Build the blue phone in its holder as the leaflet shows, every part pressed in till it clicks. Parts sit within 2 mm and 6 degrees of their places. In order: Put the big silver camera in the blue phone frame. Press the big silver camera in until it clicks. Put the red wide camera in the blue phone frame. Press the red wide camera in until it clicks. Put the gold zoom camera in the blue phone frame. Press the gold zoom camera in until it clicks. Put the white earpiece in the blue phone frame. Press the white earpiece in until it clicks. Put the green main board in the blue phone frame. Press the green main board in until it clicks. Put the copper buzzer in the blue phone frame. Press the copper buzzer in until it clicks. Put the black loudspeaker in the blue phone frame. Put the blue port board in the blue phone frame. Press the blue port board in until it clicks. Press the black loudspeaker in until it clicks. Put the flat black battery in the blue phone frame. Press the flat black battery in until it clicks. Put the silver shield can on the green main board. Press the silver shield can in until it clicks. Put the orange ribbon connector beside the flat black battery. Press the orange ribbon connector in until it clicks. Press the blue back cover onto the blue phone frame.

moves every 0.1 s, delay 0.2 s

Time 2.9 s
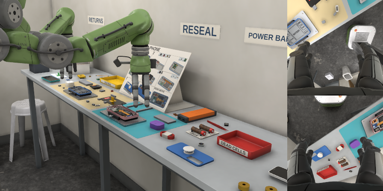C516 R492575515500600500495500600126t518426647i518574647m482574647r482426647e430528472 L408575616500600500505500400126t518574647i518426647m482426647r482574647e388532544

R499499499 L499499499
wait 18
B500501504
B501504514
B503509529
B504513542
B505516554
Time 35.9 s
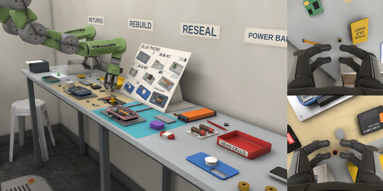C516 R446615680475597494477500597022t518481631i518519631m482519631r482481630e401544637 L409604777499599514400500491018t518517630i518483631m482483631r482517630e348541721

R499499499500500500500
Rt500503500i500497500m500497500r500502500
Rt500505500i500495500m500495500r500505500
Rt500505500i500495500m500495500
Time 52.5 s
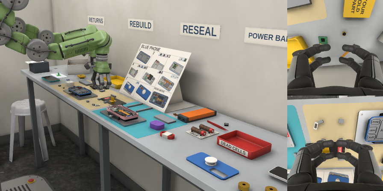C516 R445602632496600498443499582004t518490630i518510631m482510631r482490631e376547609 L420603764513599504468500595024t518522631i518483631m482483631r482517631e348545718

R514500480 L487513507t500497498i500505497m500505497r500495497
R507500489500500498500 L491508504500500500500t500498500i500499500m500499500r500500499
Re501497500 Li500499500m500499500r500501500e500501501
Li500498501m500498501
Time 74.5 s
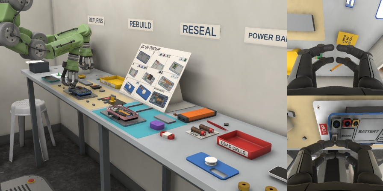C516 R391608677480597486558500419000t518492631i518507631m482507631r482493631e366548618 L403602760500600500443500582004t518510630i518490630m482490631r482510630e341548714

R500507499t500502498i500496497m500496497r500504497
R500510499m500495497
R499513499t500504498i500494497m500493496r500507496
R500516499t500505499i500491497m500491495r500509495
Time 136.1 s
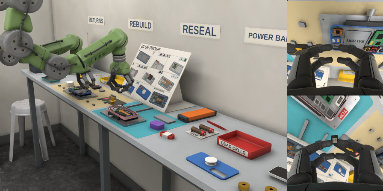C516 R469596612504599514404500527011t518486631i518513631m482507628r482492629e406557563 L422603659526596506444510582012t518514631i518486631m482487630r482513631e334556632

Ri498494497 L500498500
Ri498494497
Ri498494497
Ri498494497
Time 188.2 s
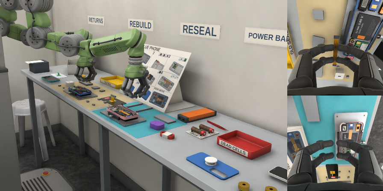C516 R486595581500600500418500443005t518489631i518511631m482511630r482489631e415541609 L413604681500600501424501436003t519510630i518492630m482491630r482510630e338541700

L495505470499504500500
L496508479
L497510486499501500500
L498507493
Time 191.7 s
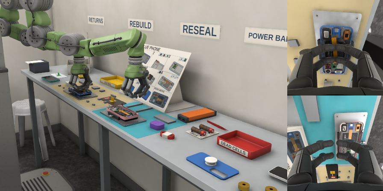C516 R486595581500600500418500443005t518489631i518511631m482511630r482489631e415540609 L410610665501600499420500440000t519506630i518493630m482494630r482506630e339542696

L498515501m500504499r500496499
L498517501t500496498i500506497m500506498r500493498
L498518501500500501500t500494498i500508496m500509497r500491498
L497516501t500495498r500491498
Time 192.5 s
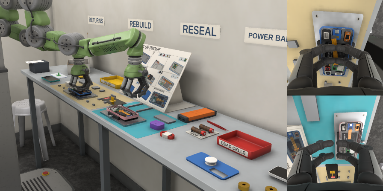C516 R486595581500600500418500443005t518489631i518511631m482511630r482489631e415540609 L411611665501600500420501440000t519506629i518494629m482494628r482506628e340542696

L497485501t500503501i500497501r500503502
Re500498500 L498480501e500497500
Re500497500 L498482500e501500499
Re501497500 L499487500e502501499
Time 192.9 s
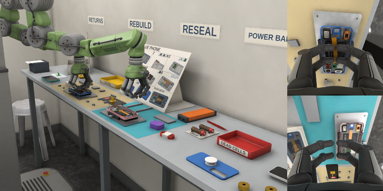C516 R487595581499600500418500443005t518489631i518511631m482511630r482489631e415540609 L410607665500600500420500440003t519510630i518491630m482491630r482509630e339540696

hold
L499498500
hold
hold
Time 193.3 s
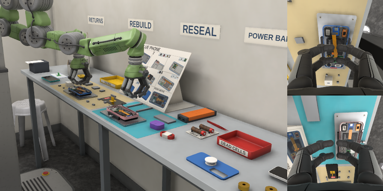C516 R486595581500600500418500443005t518489631i518511631m482511630r482489631e415539609 L410602665500600500420500440004t519510630i518491630m482491630r482510631e339541696

hold
Lt500505500i500494500m500494500r500506500
Lt500507500i500493500m500493500r500507500
hold
hold
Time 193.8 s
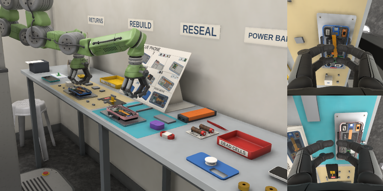C516 R486595581500600500418500443005t518489631i518511631m482511630r482489631e415539609 L410602665500600500420500440012t519514630i518486630m482487630r482514631e339541696

hold
hold
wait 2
L499505501500497500500
L499515500500491500500
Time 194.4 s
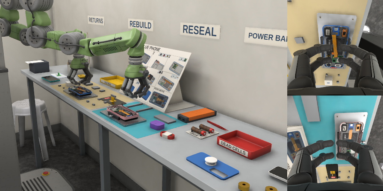C516 R487595581500600500418500443005t518489631i518511631m482511630r482489631e415539609 L410602665500600500420500440017t519517630i518484630m482484630r482516631e339541696

L499520500501489500500
L499517500
L498511501
L498505500
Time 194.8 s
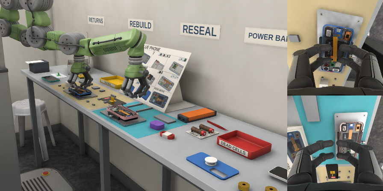C516 R487595581500600500418500443005t518489631i518511631m482511630r482489631e415539609 L410609665500600501427500431017t519517630i518484630m482484630r482517631e340543696

hold
hold
Lt500496500i500502500m500502500r500497500
Lt500494500i500505500m500504500r500495500
Lm500504500r500495500
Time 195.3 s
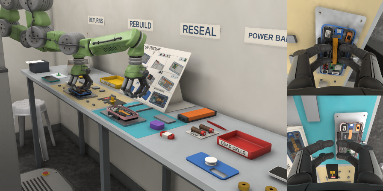C516 R486595581500600500418500443005t518489631i518511631m482511630r482489631e415539609 L410611665500600501427500432017t519517630i518484630m482484630r482516631e339543696

Lt500496500i500505500m500504500r500495500
Lt500497500i500505500m500504500r500495500
Lt500497500i500505500m500504500r500495500
Lt500501500i500502499m500501500r500498499
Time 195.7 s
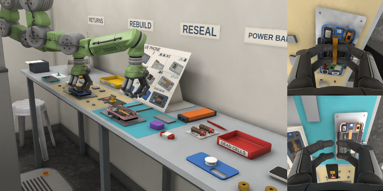C516 R487595581500600500418500443005t518489631i518511631m482511630r482489631e415539609 L410611665500600501427500432006t519511631i518489631m482488630r482511631e339543696

Lt500499498i500503497m500504497r500496497
L499500501i500504497
L499497501500501500500
L499494500499502500500i500503498
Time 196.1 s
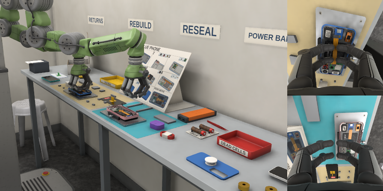C516 R487595581500600500418500443005t518489631i518511631m482511630r482489631e415539609 L410611665500600501427501432004t519510630i518491630m482489630r482509630e339543696

L498494500499505500500
L498495500500507500500
L499496500500508500500
L500497500500508500500
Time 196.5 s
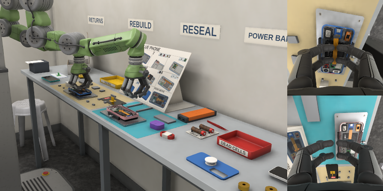C516 R487595581500600500418500443005t518489631i518511631m482511630r482489631e415539609 L410609665500600500424500436004t519510630i518491630m482489630r482509630e339543696

hold
hold
hold
hold
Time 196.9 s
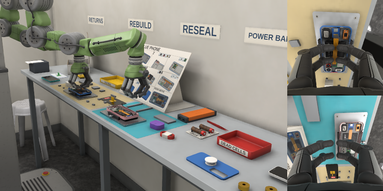C516 R487595581500600500418500443005t518489631i518511631m482511630r482489631e415539609 L410608665500600500418500442004t519510630i518491630m482489630r482509630e340543696

hold
L498502500500499499500
L498504500500498499500
L498505500500498500500
L499505500
L499503500
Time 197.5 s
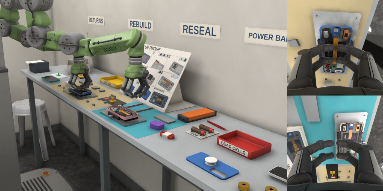C516 R487595581500600500418500443005t518489631i518511631m482511630r482489631e415539609 L410610665500600500420500440004t519510630i518491630m482489630r482509630e339543696

Lt500499499i500502499m500503498r500497499
Lt500499500i500501500m500501500r500499500
Lt500501500i500499500m500499500r500501500
Lt500502500i500498500m500498500r500502500
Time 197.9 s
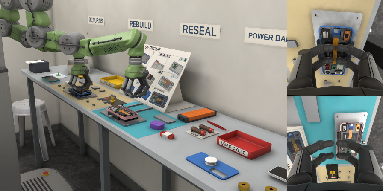C516 R487595581500600500418500443005t518489631i518511631m482511630r482489631e415539609 L410610665500600500420500440004t519510630i518491630m482489630r482509630e339543696

Lt500503500i500497500m500497500r500503500
Lt500503500i500497500m500497500r500503500
Li500497500r500503500
Lr500503500
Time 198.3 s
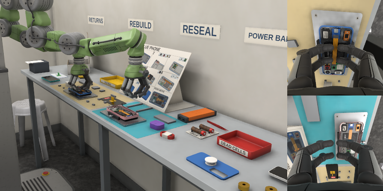C516 R487595581500600500418500443005t518489631i518511631m482511630r482489631e415539609 L410610665500600500420500440009t519513630i518488630m482487630r482512630e339543696

Li500498500
L499496500
L499493500
L498494501t500501501
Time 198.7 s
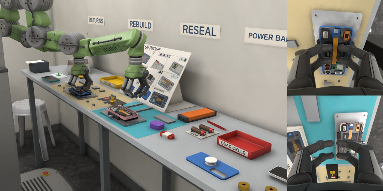C516 R487595581500600500418500443005t518489631i518511631m482511630r482489631e415539609 L410610665500600500420500440013t519514630i518486630m482486630r482514630e339543696

L498497501t500497501i500502501m500502501r500498501
L498498501t500495500i500504500m500504500r500495500
L499498500t500495500i500505500m500505500r500495500
L499500500t500496500i500505500m500505500r500495500
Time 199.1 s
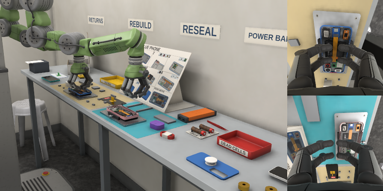C516 R487595581500600500418500443005t518489631i518511631m482511630r482489631e415539609 L410608665500600500420500440009t519512631i518487631m482487631r482513631e339543696

L499501500t500497500i500505500m500505500r500495500
L499502501t500497500i500505500m500505500r500495500
L499502501t500496500i500504500m500504500r500496500
L498504500t500499499i500503498m500503498r500497498
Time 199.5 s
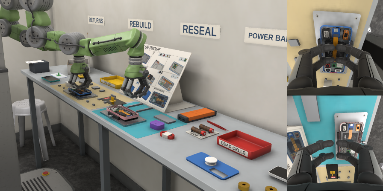C516 R487595581500600500418500443005t518489631i518511631m482511630r482489631e415539609 L410609665500600500420500440000t519507631i518493631m482493631r482507631e339543696

L498507500t500498498i500504497m500504497r500496497
L499510500r500495497
L499511500t500497499i500505498m500505498r500494498
L498514501t500495498i500507497m500508497r500492496
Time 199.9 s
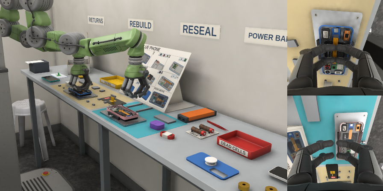C516 R486595581500600500418500443005t518489631i518511631m482511630r482489631e415539609 L410611665500600500420500440000t519506630i518494629m482494630r482506630e339544696

L498516501i500508496m500509496r500491496
L498516500t500495498
L498516500
L499516500m500508498
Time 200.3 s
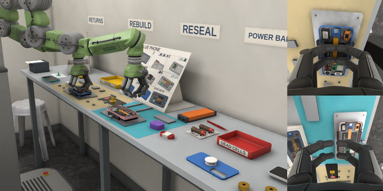C516 R486594581500600500418500443005t518489631i518511631m482511630r482489631e415539609 L410611665501600500420501440000t519506628i518495628m482495628r482506628e339544696

L500515501
L499515502
L499514502
L499510502t500497500i500505499m500505499r500494499
L499504501t500501501i500499501m500499501r500499501
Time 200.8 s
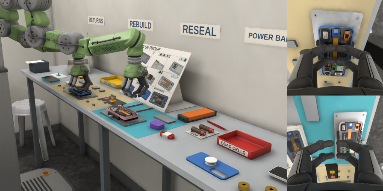C516 R486594581500600500418500443005t518489631i518511631m482511630r482489631e415539609 L410611665501600500420501441000t519506628i518495628m482495628r482506628e340544696

L499498501t500504502i500496502m500495502r500503502
L499491501i500495502m500495502
L498484500r500503501
L497480500
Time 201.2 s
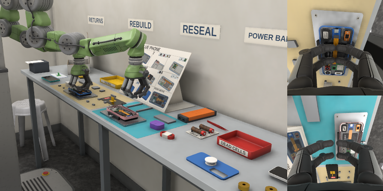C516 R487595581499600500417500443005t518489631i518511631m482511630r482489631e415539609 L411609665500600500420500440003t519510630i518491630m482491630r482509630e339543696

L497483500
L498487500
hold
L500498501
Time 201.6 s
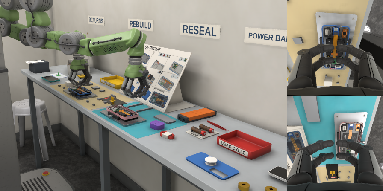C516 R486595581500600500418500443005t518489631i518511631m482511630r482489631e415539609 L410603665500600500420500440004t519510630i518490630m482490630r482510630e339540696

hold
hold
hold
B500499500
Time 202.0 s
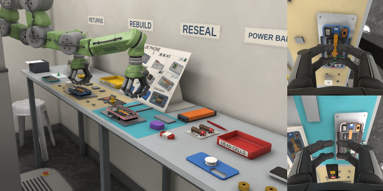C516 R487595581500600500418500443005t518489631i518511631m482511630r482489631e415539609 L410602665500600500420500440004t519510630i518490630m482490630r482510630e339540696

B499494500
B498487500
B497479500
B496472500
B495466500
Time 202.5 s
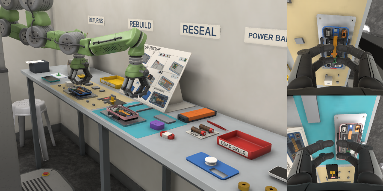C516 R488594577500600500418500443005t518489631i518511631m482511630r482489631e417539604 L412602662500600500420500440004t519510630i518490630m482490630r482510630e341540691

B494461501
B494457501
B493452500
B492448500
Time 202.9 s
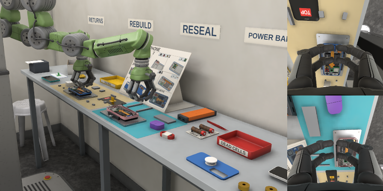C516 R495595564500600500418500443005t518489631i518511631m482511630r482489631e425539590 L419602649500600500420500440004t519510630i518490630m482490630r482510630e349540677

B492445500
B492443501
B491441500
B491441500
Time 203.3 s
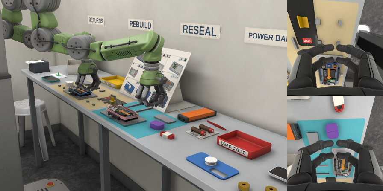C516 R506595544500600500418500443005t518489631i518511631m482511630r482489631e436539569 L429602628500600500420500440004t519510630i518490630m482490630r482510630e360540656

B492442500
L498499501 B492443501
B492445501
B492447500
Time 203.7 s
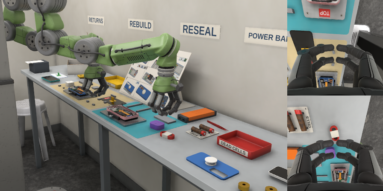C516 R517595521500600500418500443005t518489631i518511631m482511630r482489631e447539546 L441602605500600500420500440004t519510630i518490630m482490630r482510630e371540633

B493451500
B493456500
B494461501
B495466501
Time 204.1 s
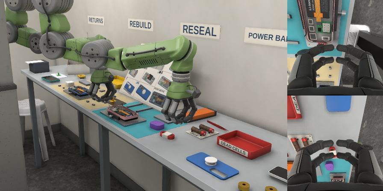C516 R528595501500600500418500443005t518489631i518511631m482511630r482489631e457539527 L451602585500600500420500440004t519510630i518490630m482490630r482510630e381540614

B496473500
B497479500
B498486500
B499493500
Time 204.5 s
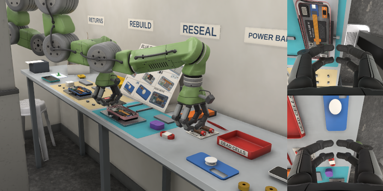C516 R534595489500600500418500443005t518489631i518511631m482511630r482489631e462539516 L457602573500600500420500440004t519510630i518490630m482490630r482510630e386540603

hold
hold
R498498501
hold
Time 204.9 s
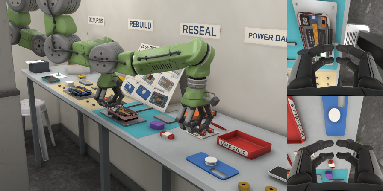C516 R535595487500600500418500443005t518489631i518511631m482511630r482489631e463539515 L458602571500600500420500440004t519510630i518490630m482490630r482510630e387540601

hold
hold
hold
hold
